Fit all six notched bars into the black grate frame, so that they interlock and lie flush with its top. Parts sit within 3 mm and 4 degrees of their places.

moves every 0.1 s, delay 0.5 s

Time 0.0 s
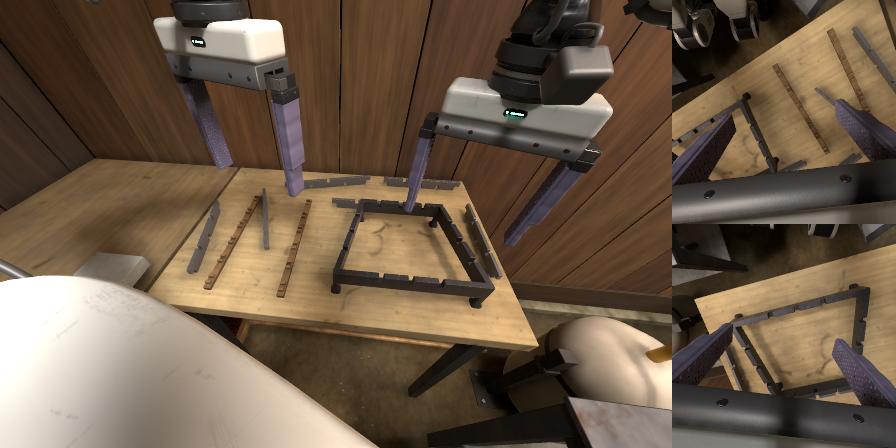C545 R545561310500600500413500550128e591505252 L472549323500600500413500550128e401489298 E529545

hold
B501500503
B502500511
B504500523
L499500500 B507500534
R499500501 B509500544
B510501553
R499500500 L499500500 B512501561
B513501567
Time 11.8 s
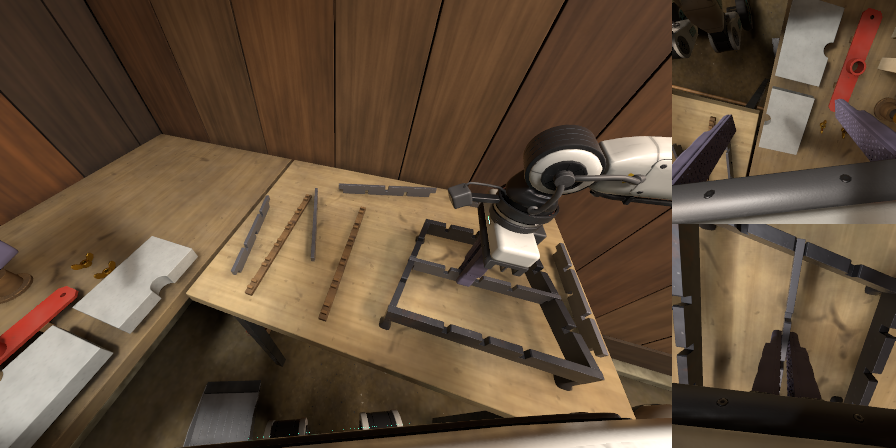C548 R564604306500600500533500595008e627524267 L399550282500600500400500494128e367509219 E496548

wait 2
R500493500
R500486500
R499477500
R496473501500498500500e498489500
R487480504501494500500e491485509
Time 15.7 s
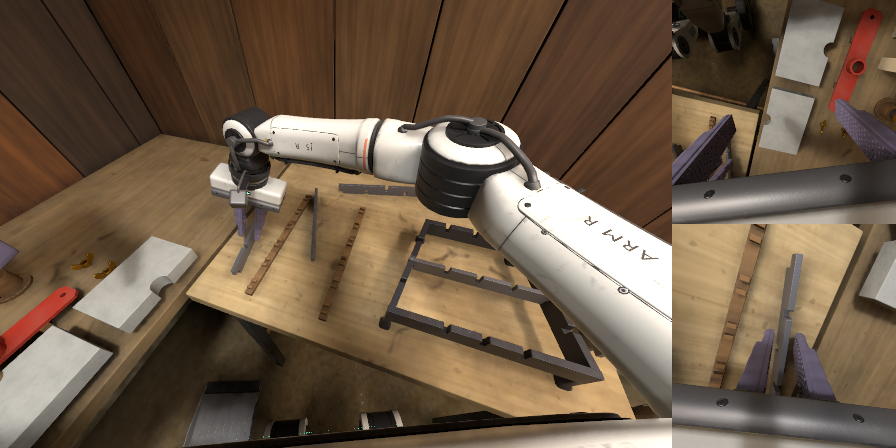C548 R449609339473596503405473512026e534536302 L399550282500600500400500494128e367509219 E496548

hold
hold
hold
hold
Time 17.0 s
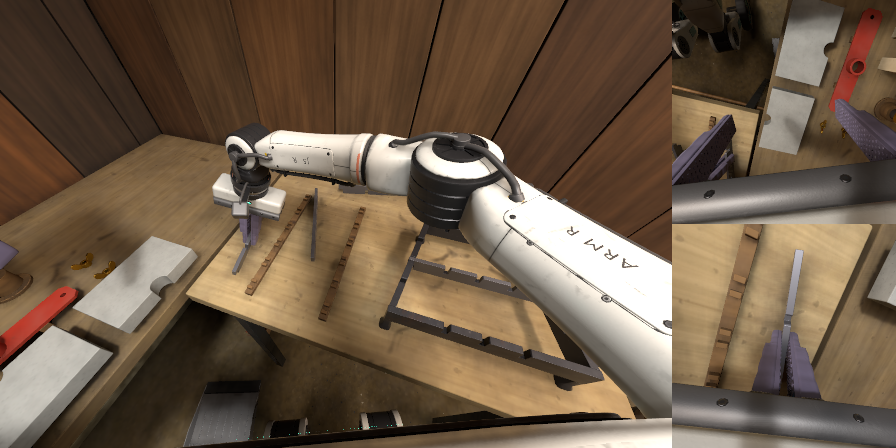C548 R448614339472596503405472512008e532540301 L399550282500600500400500494128e367509219 E496548

R551474484500503496500
R558486481499504496500
R561495480498504495500e555486500
R563499480498503495500e553488496
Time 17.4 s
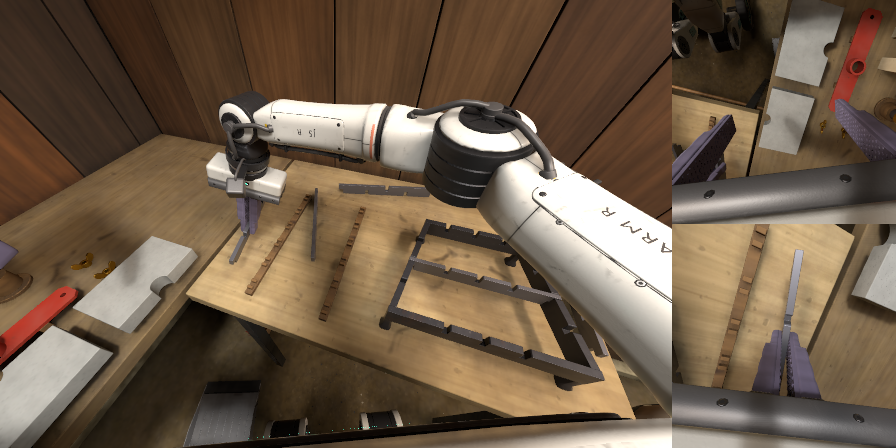C548 R452600337473596503404473512008e536533302 L399550282500600500400500494128e367509219 E496548

R563500480499503495500e553491492
R562500480499503495500e552493488
R562500480498504494500e549495485
R562499480498504494500e548497482
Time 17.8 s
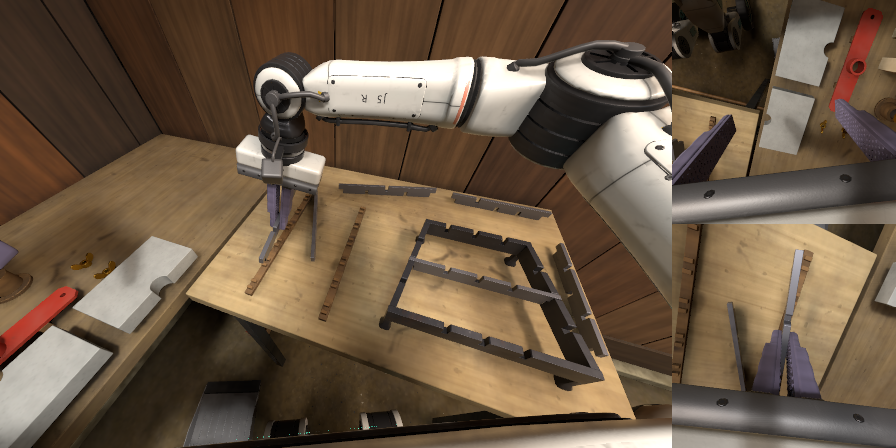C548 R474590330479598504404478517008e557523305 L399550282500600500400500494128e367509219 E496548

R562499480499503495500e547498478
R562500480499503495500e548499473
R563500480498504495500e546501469
R561500480498504495500
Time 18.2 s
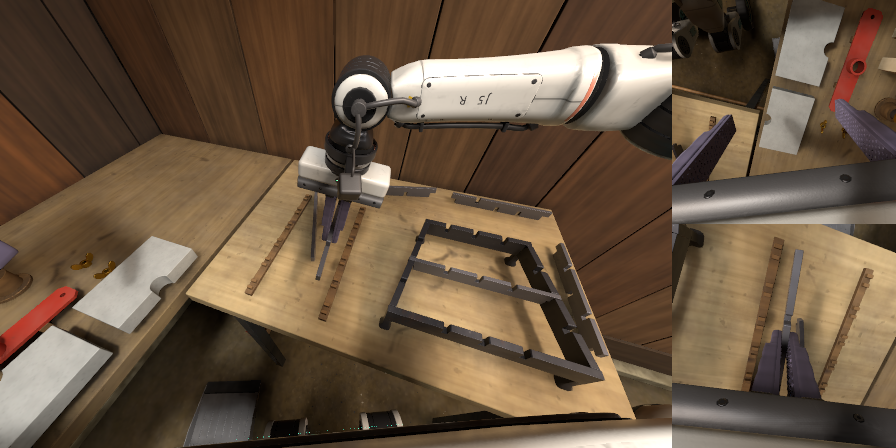C548 R501590321486599503404485522008e581519301 L399550282500600500400500494128e367509219 E496548

R554501482498503495500
R546503485499502496500
R533504489499502497500
R520504493
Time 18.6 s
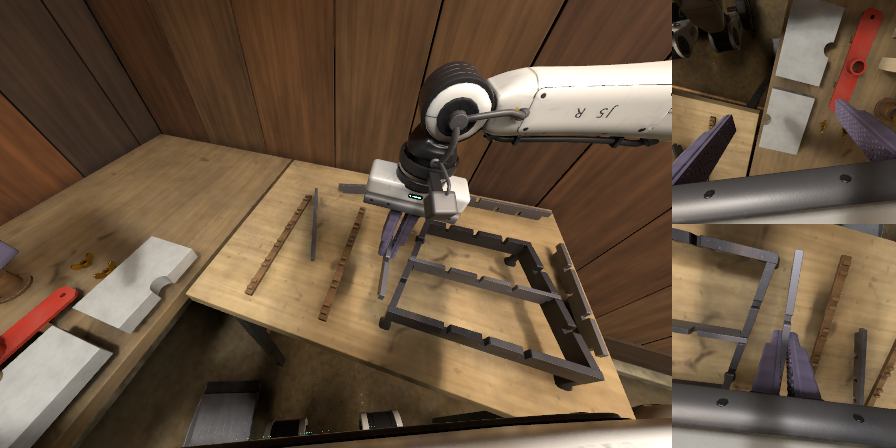C548 R528590312493600502404492528008e602518291 L399550282500600500400500494128e367509219 E496548

R509502497
R503500499500500499500
hold
hold
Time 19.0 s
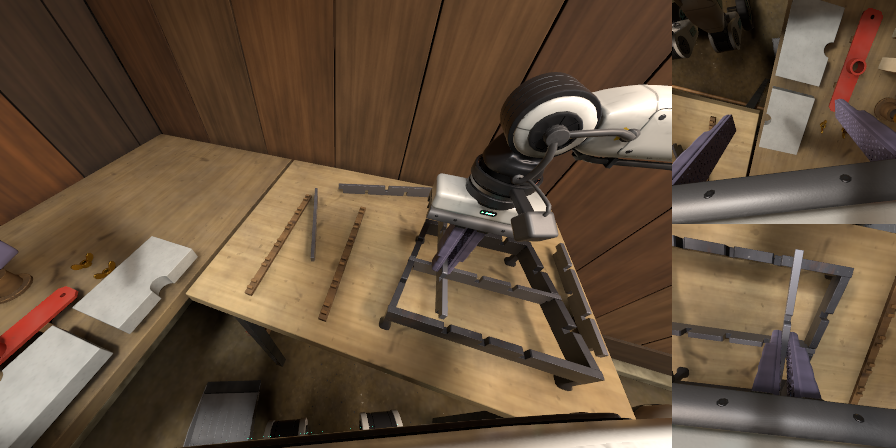C548 R550592304498600501405498532008e619521277 L399550282500600500400500494128e367509219 E496548

R499503501
R499507501501500499500
R500511500
R500513499
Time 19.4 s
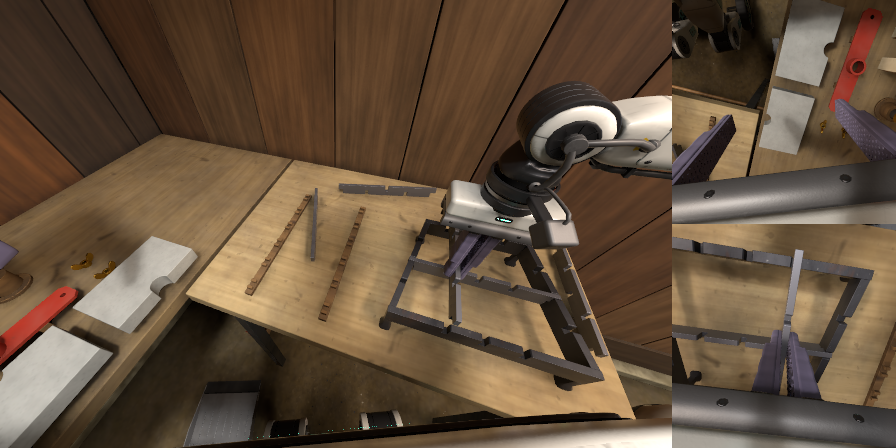C548 R554593303499600499406500533008e623523273 L399550282500600500400500494128e367509219 E496548

R500512500
R500509500e499501501
R500508500e499501501
R500508500e499501501
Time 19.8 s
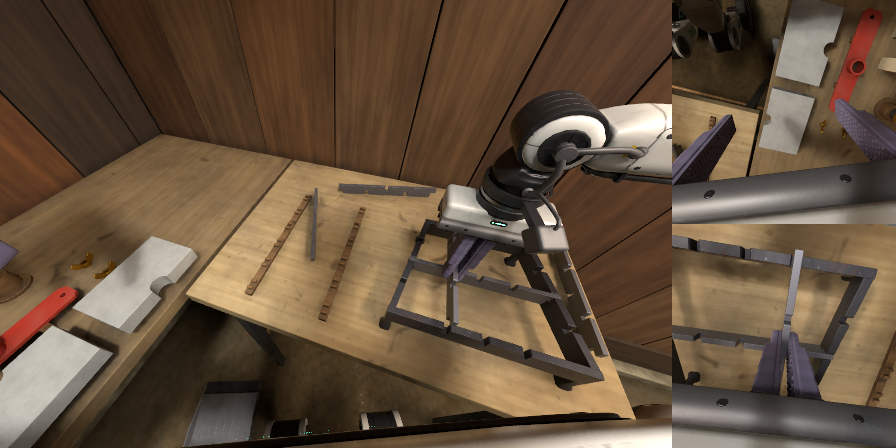C548 R553595303500600500406500533008e622523274 L399550282500600500400500494128e367509219 E496548

R500508500
R500506500
R500503500
hold
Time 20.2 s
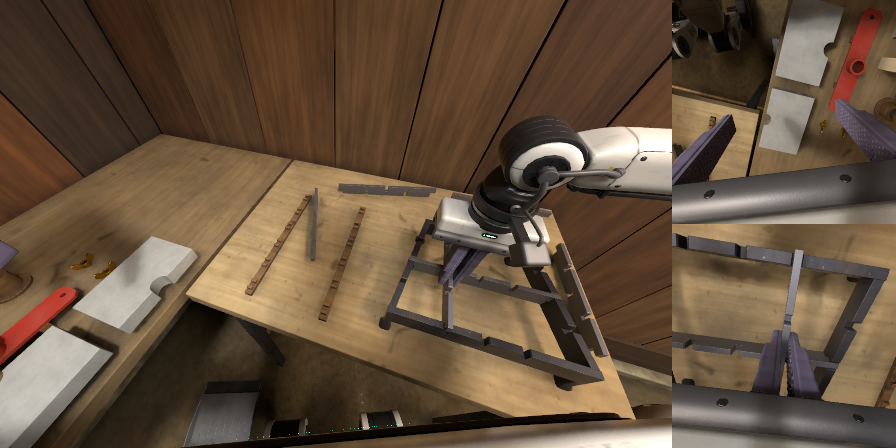C548 R553601303500600500406500533008e622525274 L399550282500600500400500494128e367509219 E496548

hold
R500502500500500500518
hold
hold
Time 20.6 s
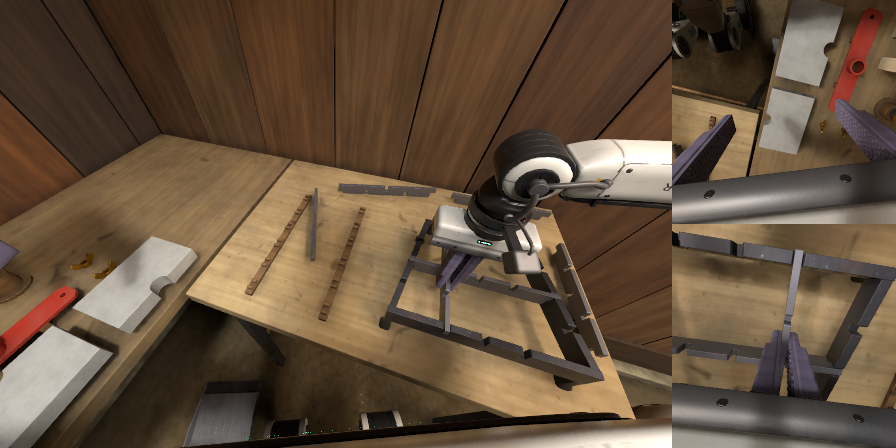C548 R553604303500600500405500533008e622526275 L399550282500600500400500494128e367509219 E496548

hold
hold
hold
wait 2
R500494500
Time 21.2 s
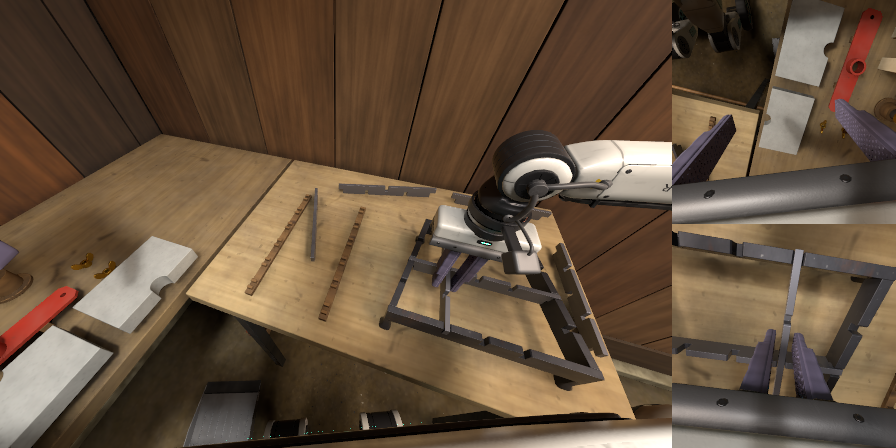C548 R553604303500600500406500533026e622526275 L399550282500600500400500494128e367509219 E496548

R500486500
R501477500
R504473500
R513480501
R524489502500501500510
R538496503
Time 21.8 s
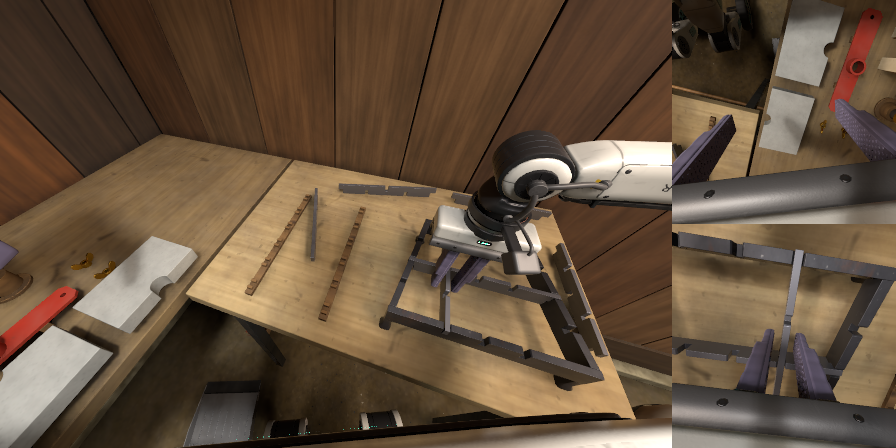C548 R553604303500600500405500533026e622526275 L399550282500600500400500494128e367509219 E496548

R550499503
R557500503
R560500504
R561500504
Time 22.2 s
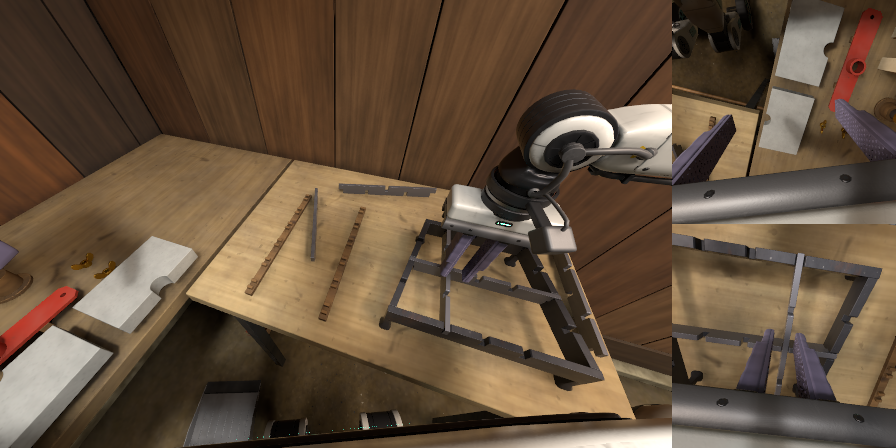C548 R556594303500600500405500533026e624524271 L399550282500600500400500494128e367509219 E496548

R562501504500499499500
R562503504
R561507504
R554517504
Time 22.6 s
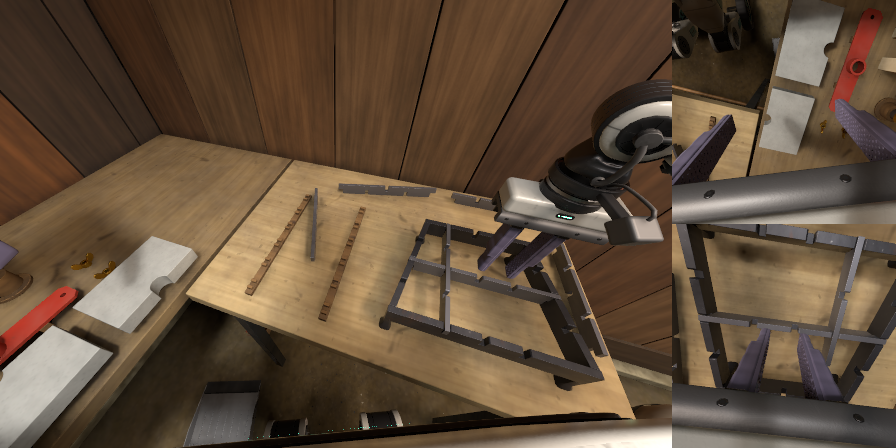C548 R576592304499600500406499533036e633529255 L399550282500600500400500494128e367509219 E496548

R545526504
R532525503
R519517502
R508509501
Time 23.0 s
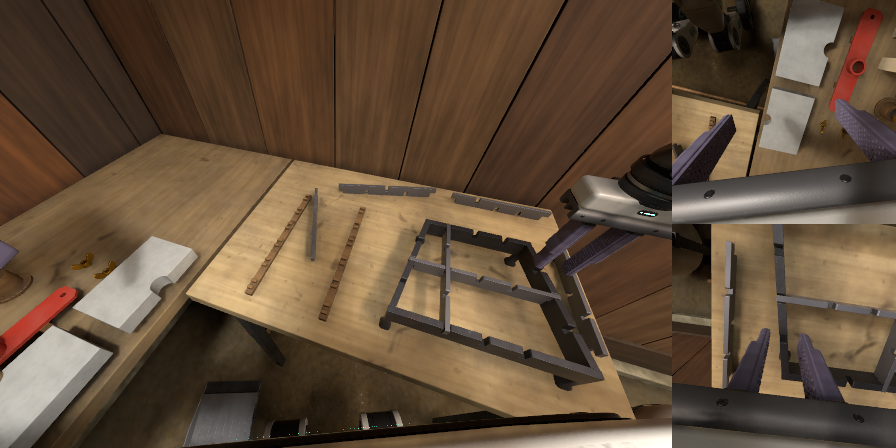C548 R604593306499600500405499533036e637535239 L399550282500600500400500494128e367509219 E496548

hold
hold
hold
R499510500
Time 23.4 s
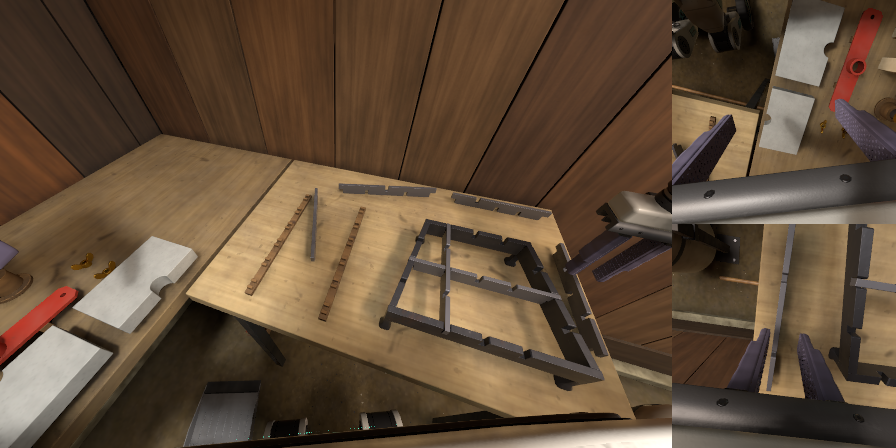C548 R624602307499600500405499533036e638537233 L399550282500600500400500494128e367509219 E496548

R499520500
R499523500
R499519500
R500511500
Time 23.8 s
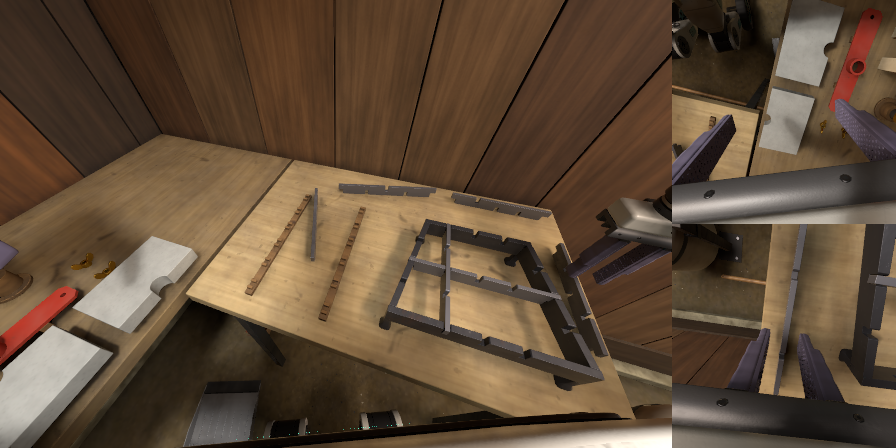C548 R626604307500600500405500533036e638537233 L399550282500600500400500494128e367509219 E496548

hold
hold
R500500500500500500464
hold
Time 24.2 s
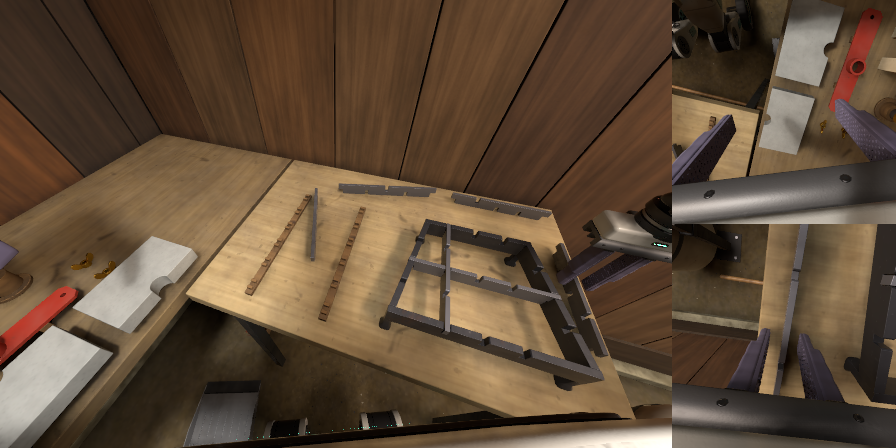C548 R625612307500600500405500533036e638537233 L399550282500600500400500494128e367509219 E496548

hold
hold
hold
hold
hold
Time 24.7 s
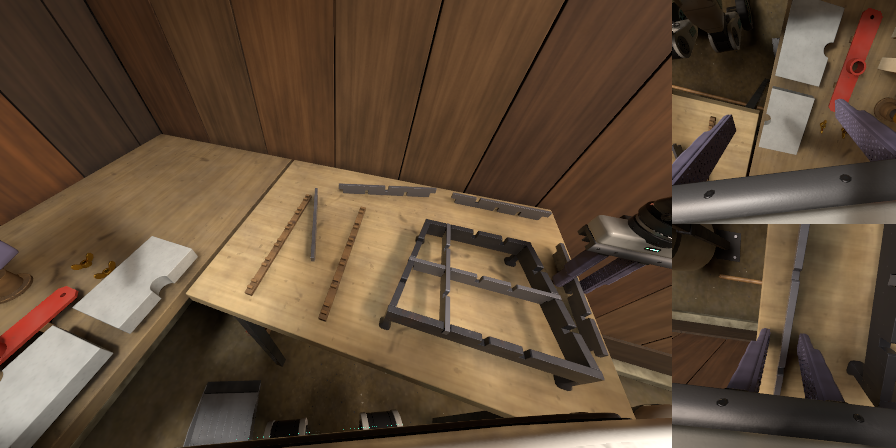C548 R625614307500600500405500533036e638537233 L399550282500600500400500494128e367509219 E496548

hold
R500493500
R499484500
R493469500
R485457499
R472456499
R459462498
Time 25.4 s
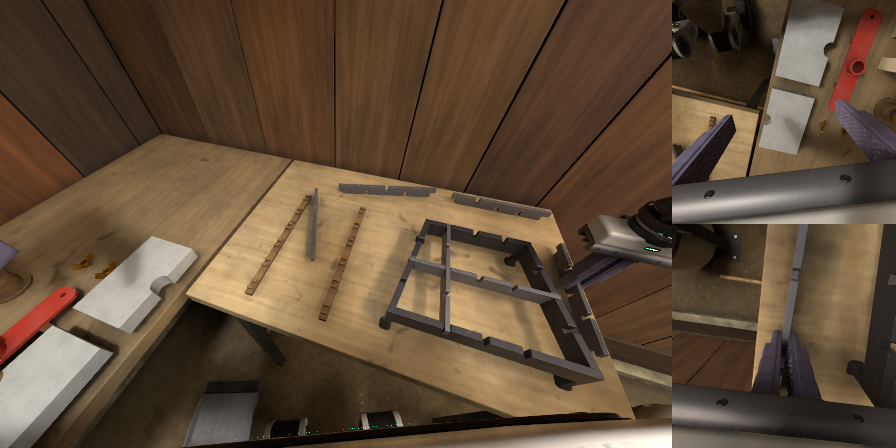C548 R625614307500600500406500533008e638537233 L399550282500600500400500494128e367509219 E496548

R447475496
R441487496
R445496496
R453501496
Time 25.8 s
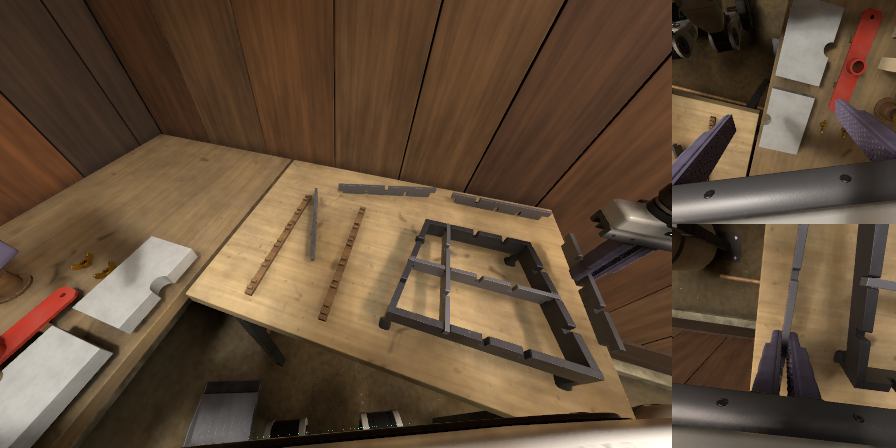C548 R622602307500600501405500533008e638537233 L399550282500600500400500494128e367509219 E496548

R466504497
R479505499e496495511
R490503500
hold
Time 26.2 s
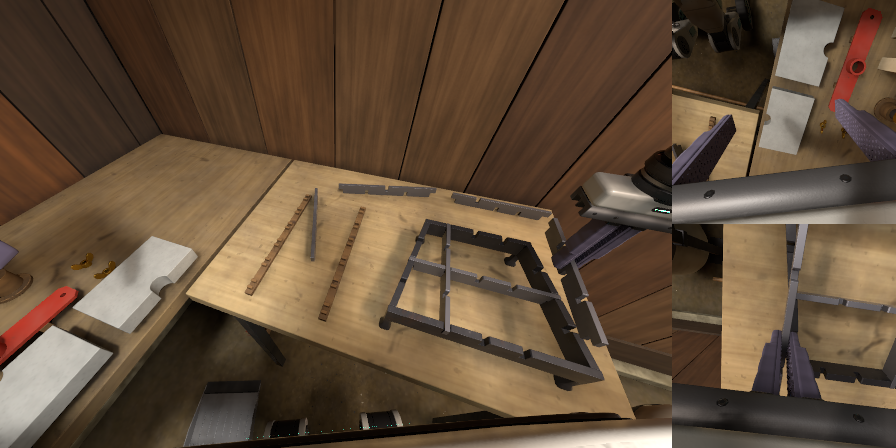C548 R601591306501600501406501533008e637535241 L399550282500600500400500494128e367509219 E496548

hold
hold
R500502500
R500507500
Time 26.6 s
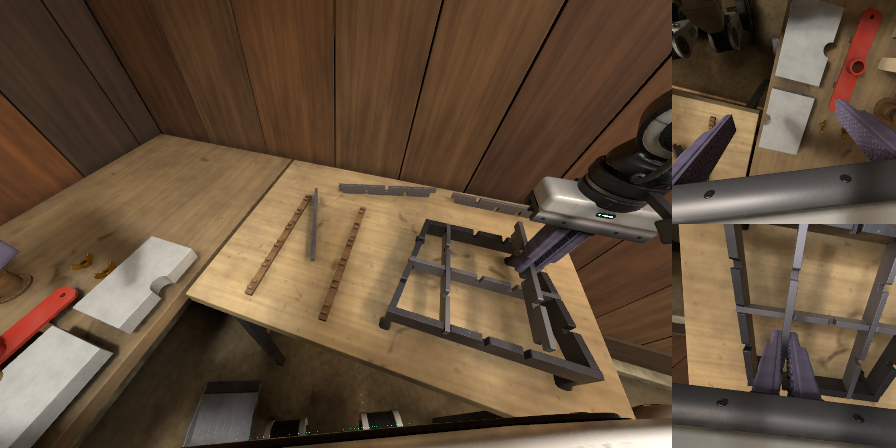C548 R585593304501600500405500533008e635533249 L399550282500600500400500494128e367509219 E496548

R500511499
R500512499
R500511500
R500510500
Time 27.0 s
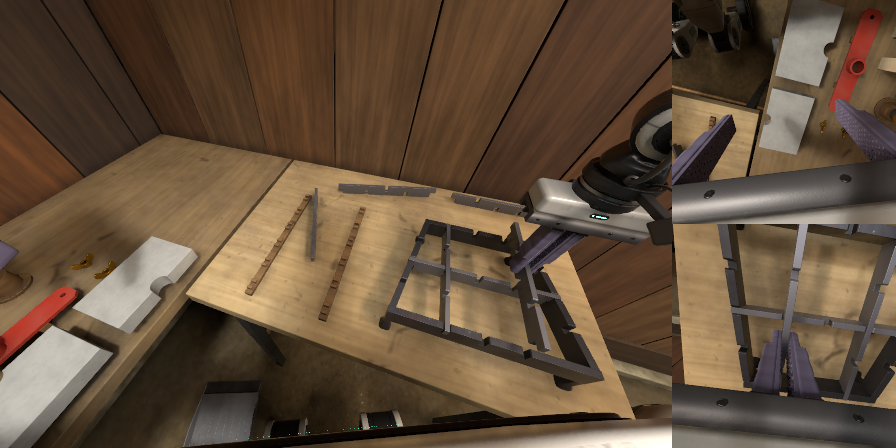C548 R585593305500600501405500533008e635532249 L399550282500600500400500494128e367509219 E496548

R500509500
R500508499
R500507500
R500506500
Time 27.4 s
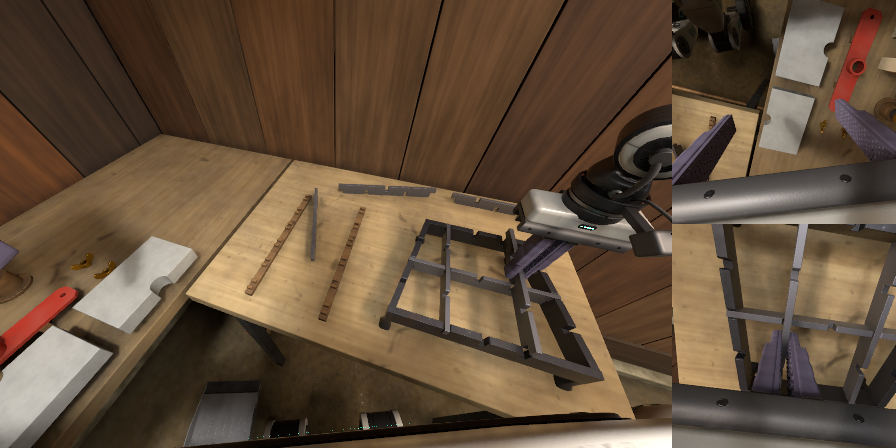C548 R585598304500600500405500533008e635533249 L399550282500600500400500494128e367509219 E496548

R500503500
hold
hold
R500502499500500500518
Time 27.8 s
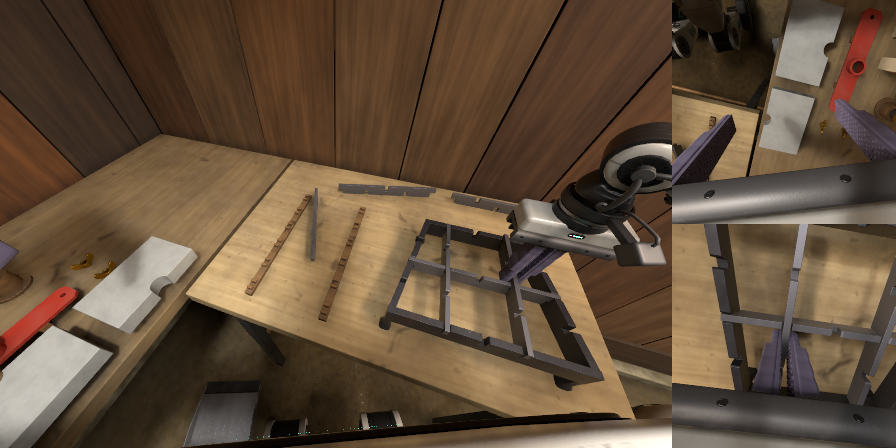C548 R585603304500600500406500533008e635534249 L399550282500600500400500494128e367509219 E496548

hold
hold
R500501500
hold
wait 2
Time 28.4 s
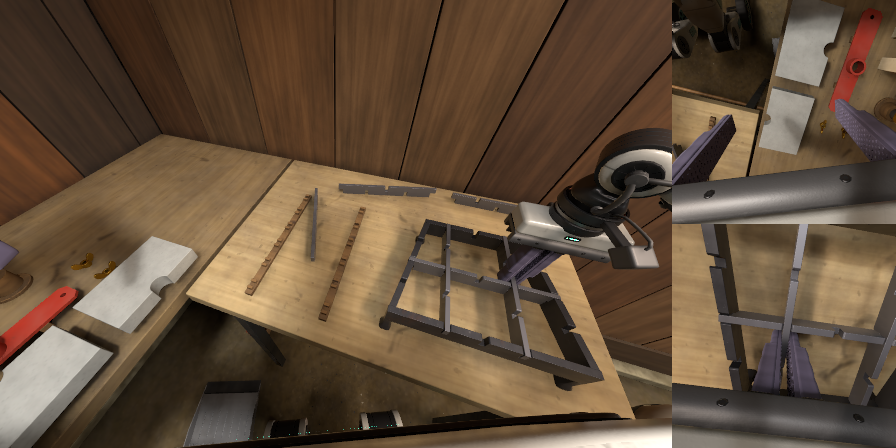C548 R585604305500600501406500533008e635534249 L399550282500600500400500494128e367509219 E496548

hold
R500493500
R500486500
R499478501500501500500
R498473504500502500500
R493479512500506501500
R488489521500510501500
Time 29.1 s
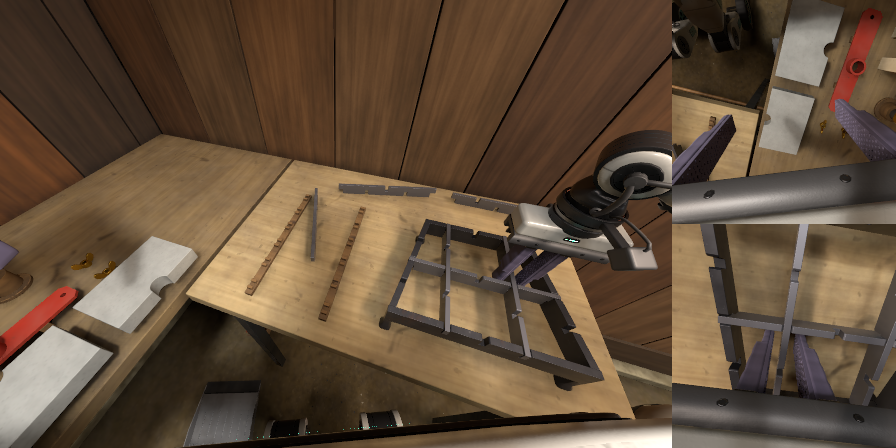C548 R585605304500600500405500533026e635534249 L399550282500600500400500494128e367509219 E496548

R482496534501516502500e486490533
R476499545501522503500e482489539
R473500551502526503500e477491542
R471501554503527503500e472493543
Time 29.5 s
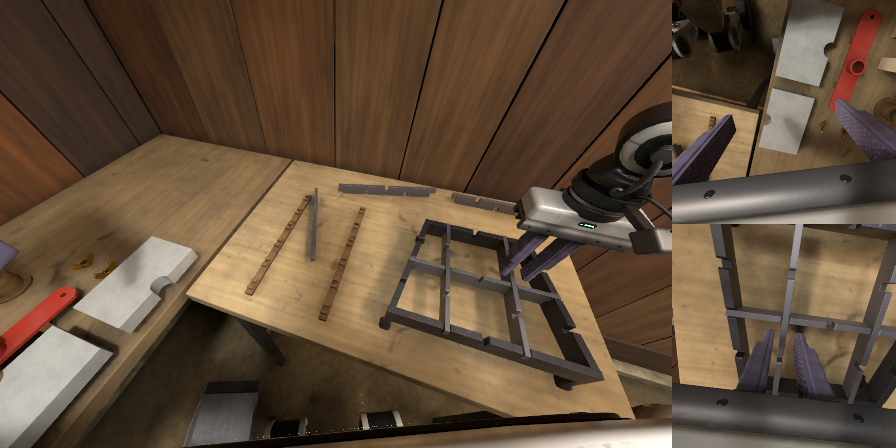C548 R584595305500600501406500534026e635533250 L399550282500600500400500494128e367509219 E496548

R470501556503527502500
R470500557504527502500
R471500557505527502500
R472501556505527502500
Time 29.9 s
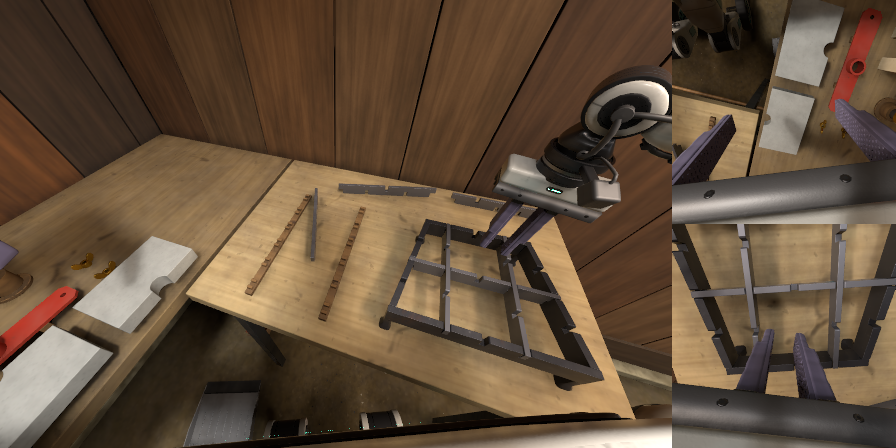C548 R577592320497600502417497555026e629529263 L399550282500600500400500494128e367509219 E496548

R471503556504528501500
R472506556505527501500
R476516550505524501500
R480525541504520500500
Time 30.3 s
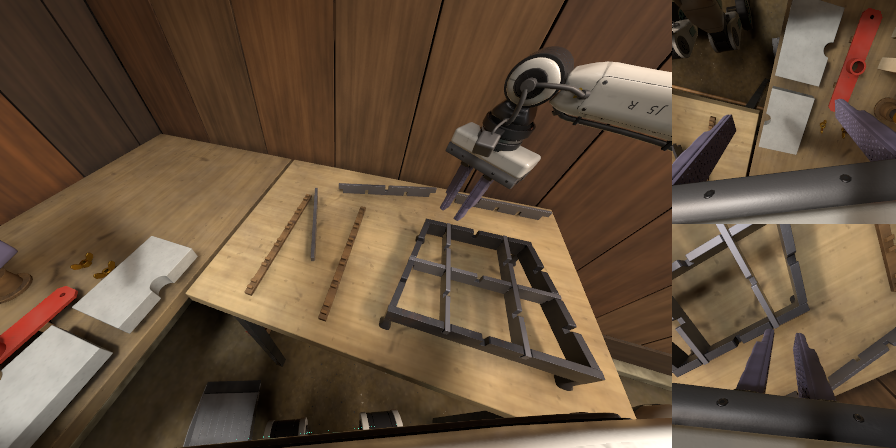C548 R564592344496600506446492584026e616526282 L399550282500600500400500494128e367508219 E496548

R487524529503514499500
R492518518503508500500
R497509509502504500500
hold
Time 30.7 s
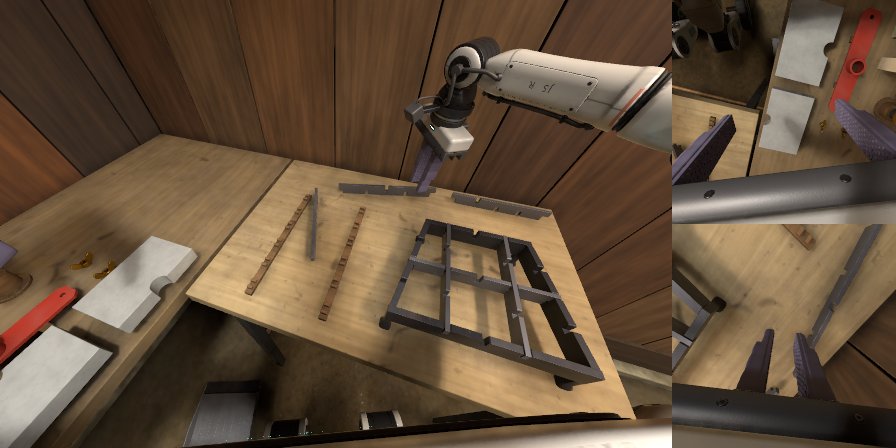C548 R552593368498599513485487598026e595527297 L399550282500600500400500494128e367508219 E496548

hold
hold
R501512502
R501523504
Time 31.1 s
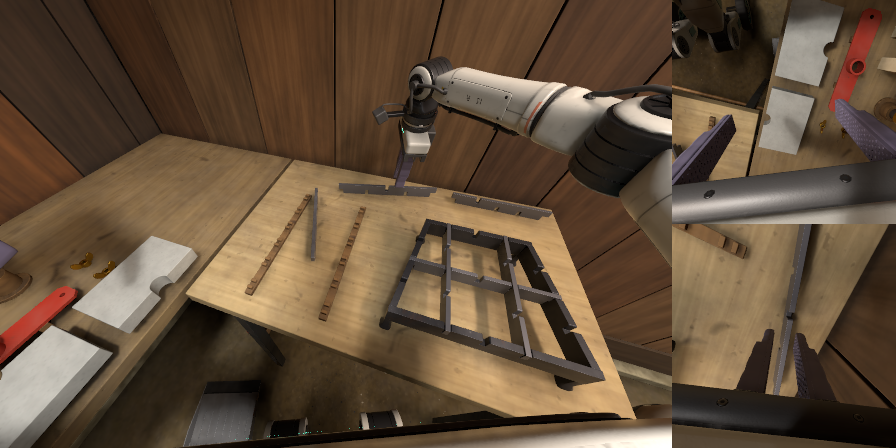C548 R545602382501599516507484598026e579532304 L399550282500600500400500494128e367508219 E496548

R500526504
R500521504
R500513502
hold
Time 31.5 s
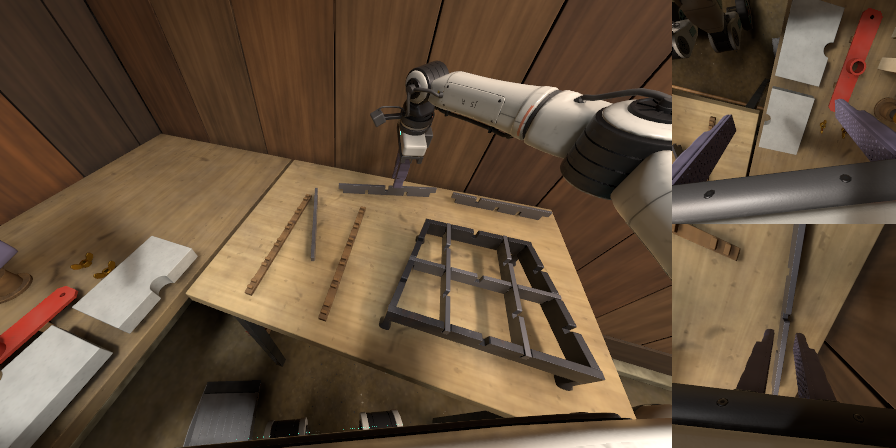C548 R545603382502599517508483598026e578533304 L399550282500600500400500494128e367508219 E496548

hold
R500500500500500500474
hold
hold
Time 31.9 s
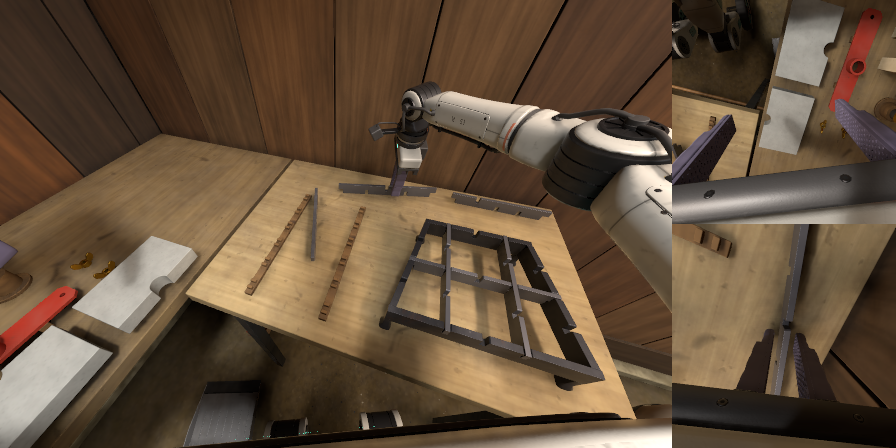C548 R545613384502599517508483598026e575538305 L399550282500600500400500494128e367508219 E496548

hold
R500500501
hold
hold
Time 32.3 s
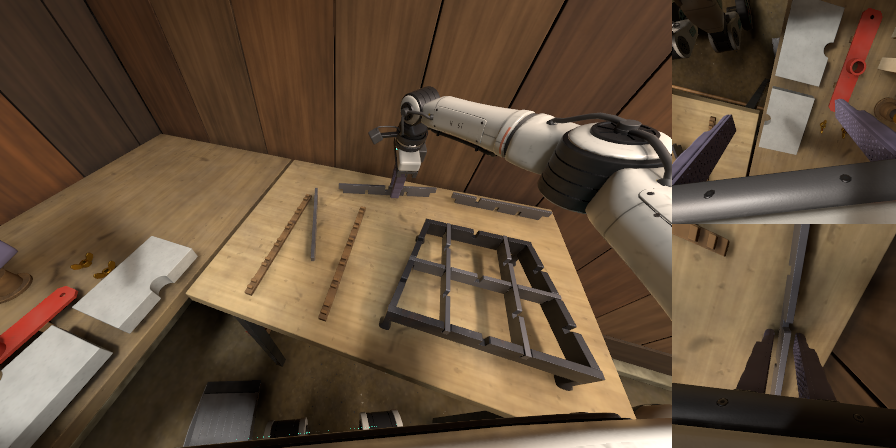C548 R545614384502599517508483598026e575539305 L399550282500600500400500494128e367509219 E496548

hold
R500493501
R500484500
R501468494
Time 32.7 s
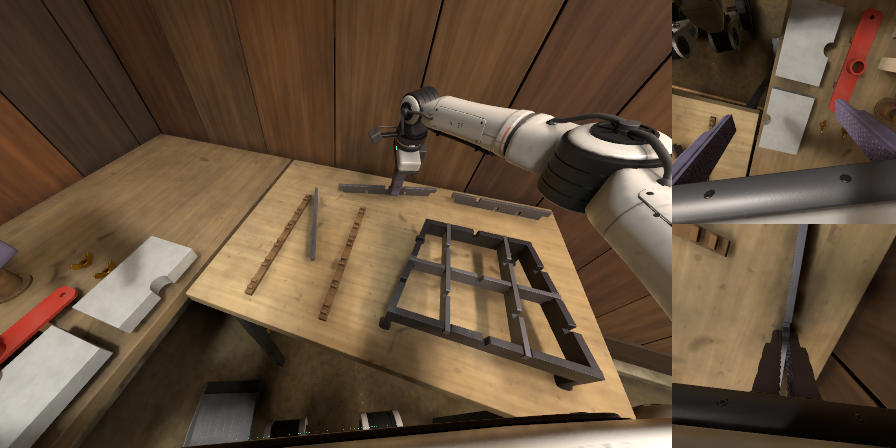C548 R545614384502599517508483598008e575539305 L399550282500600500400500494128e367509219 E496548

R503455486500501501500e523474494
R508453473499502501500e534471489
R511461460498503501500e542475484
R515475448497504501500e547483479
R517487440496505501500e547489475
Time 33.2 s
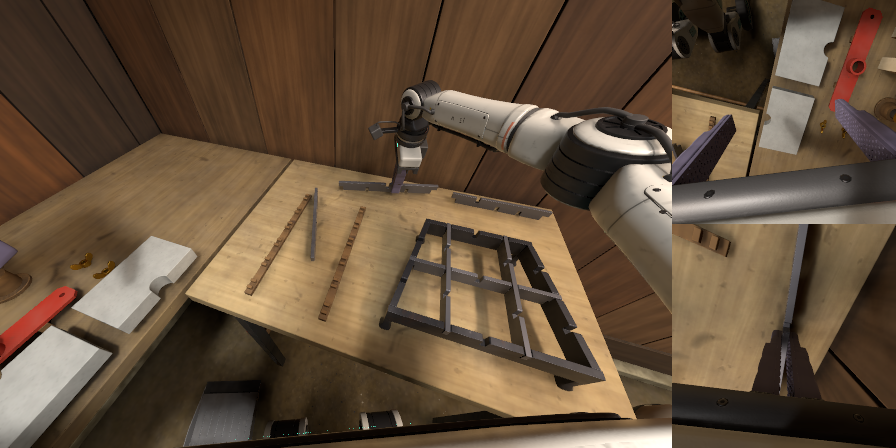C548 R545610383502599517508483598008e575537305 L399550282500600500400500494128e367508219 E496548

R518496436495505501500e545494472
R517498436495505501500
R517498437496505501500
R517499437496505501500
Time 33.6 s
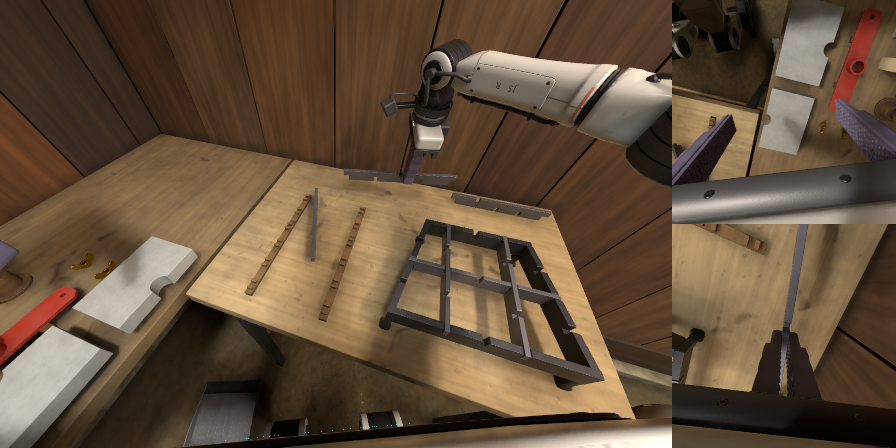C548 R549593370502599516512484598008e589527300 L399550282500600500400500494128e367509219 E496548

R517499437496505501500
R517499437495505501500
R517499437495505501500
R516499438496504501500e525505459
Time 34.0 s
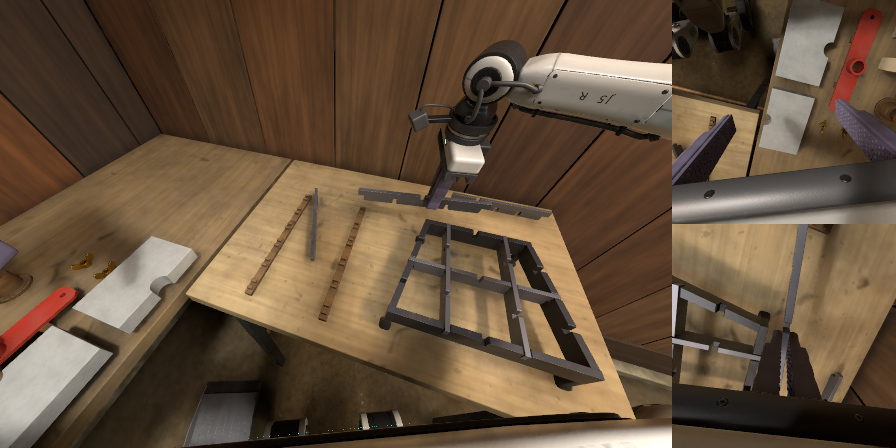C548 R556591343502599510519489598008e609523288 L399550282500600500400500494128e367509219 E496548

R514500444497504501500
R512502452497504501500
R509503467497503501500
R505504480
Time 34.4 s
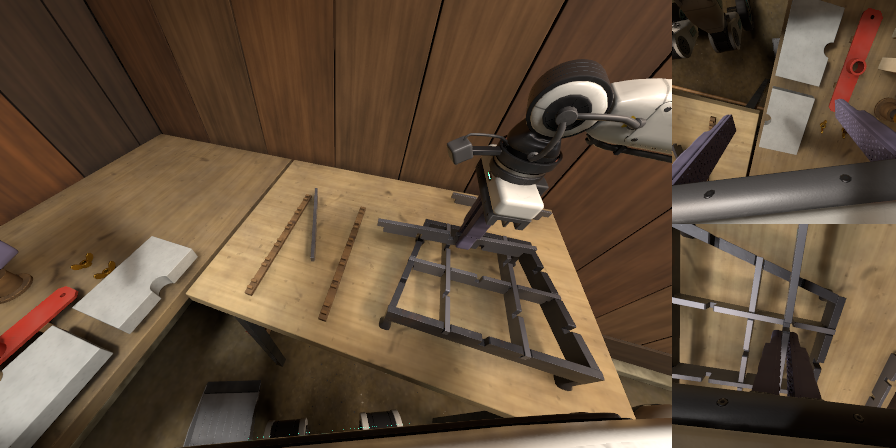C548 R564591315502600505527494596008e624525272 L399550282500600500400500494128e367509219 E496548

R502502491
R501500497
hold
hold
